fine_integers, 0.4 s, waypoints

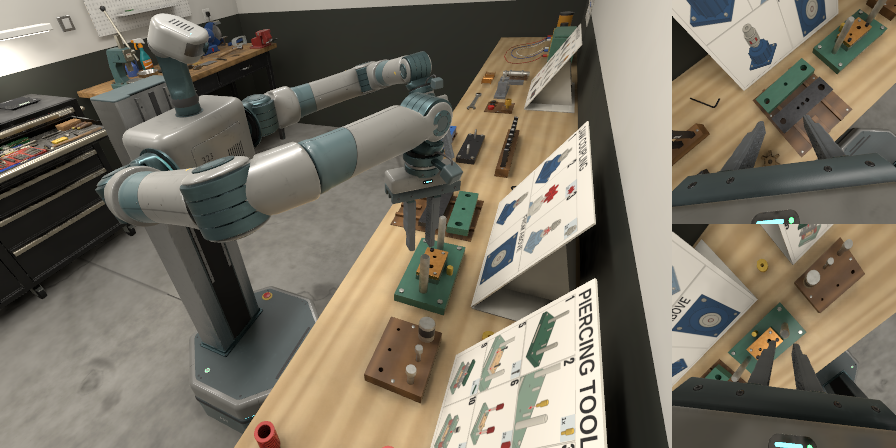R 673 -62 141, 2 -1 -100, -79 -62 -1, 30. L 618 329 128, 37 -27 -89, -57 -82 1, 71. Base. Camera 815 -636 629, -41 70 -59, 89 44 -10
67319,-6153,14100,28217,-13742,332,2993,61828,32936,12805,27833,-8715,6752,7089,0,0,0

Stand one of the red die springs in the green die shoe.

62258,-22615,13880,28743,-11049,2965,3493,61835,32825,12838,27844,-8722,6748,7088,-5,10,2
